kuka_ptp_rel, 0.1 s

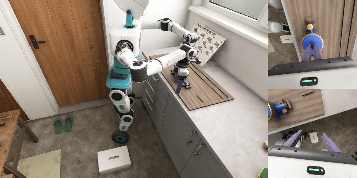R joints 123 69 -112 109 -76 95 42, 409 -351 1058, 1 0 -100, -6 -100 0, 95. L joints 100 -10 -95 55 -78 90 -3, 495 -95 1022, 0 0 -100, 92 38 0, 11. Torso joints 398. Base. Camera 176 -1122 1719, -5 74 -67, 100 8 2

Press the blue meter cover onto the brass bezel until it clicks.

L: PTP_REL {A1 0.00, A2 0.14, A3 0.02, A4 0.21, A5 -0.02, A6 -0.11, A7 0.10}
L: GRIP(22.1)
